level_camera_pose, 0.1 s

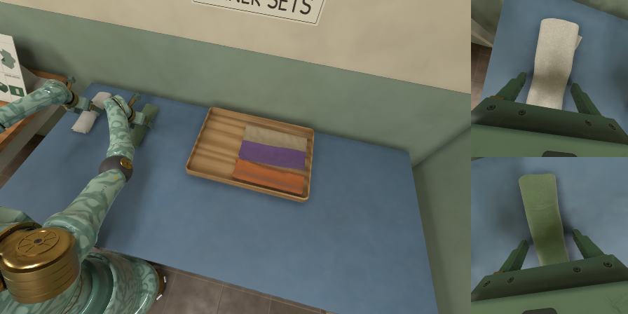R -384 854 698, 10 91 39, 98 -1 -22, 88. L -625 848 766, 10 90 43, 98 -1 -21, 89. Base. Camera 874, 4 85 53, 100 -5 0
R404714424510591539598499478088 L344712442510590543598499479089 B500500500

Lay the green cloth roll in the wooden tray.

hold
